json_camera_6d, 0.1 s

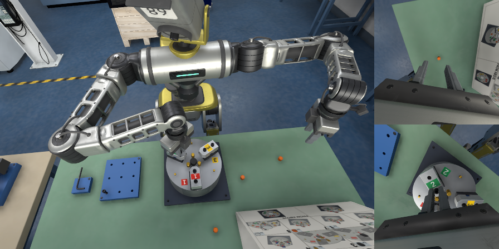R -25 95 686, 6 58 81, 65 -64 41, 12. L 424 34 657, 6 58 81, -28 79 -54, 42. Base. Camera 757, -6 -58 -81
{"right": {"position": [-0.025, 0.095, 0.686], "rotation": [-0.758, -0.503, 0.415, 0.650, -0.637, 0.414], "gripper": 0.012}, "left": {"position": [0.424, 0.034, 0.657], "rotation": [0.958, 0.195, -0.210, -0.281, 0.790, -0.545], "gripper": 0.042}, "base": [0.000, 0.000, 0.000]}

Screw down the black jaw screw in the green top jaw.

{"right": {"position": [-0.025, 0.095, 0.686], "rotation": [-0.355, -0.747, 0.562, 0.933, -0.320, 0.165], "gripper": 0.000}, "left": {"position": [0.424, 0.034, 0.657], "rotation": [0.957, 0.197, -0.211, -0.283, 0.789, -0.545], "gripper": 0.042}, "base": [0.000, 0.000, 0.000]}
